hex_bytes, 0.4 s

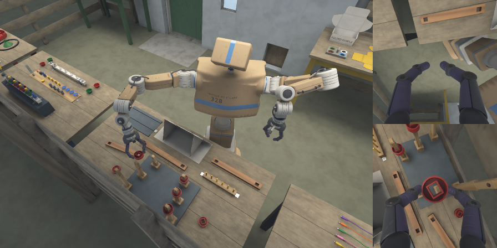R -322 1066 616, 23 87 -44, -87 -2 -50, 50, tips 0 -33 146, 0 33 146. L 440 996 669, 4 100 -3, -75 5 66, 20, tips 0 19 146, 0 -18 147. Base. Camera 2200, -3 79 61, 100 4 0

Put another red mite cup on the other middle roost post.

76795893579C72A960B998008008008008008008097F6804800800800D57800800800800800800800800800
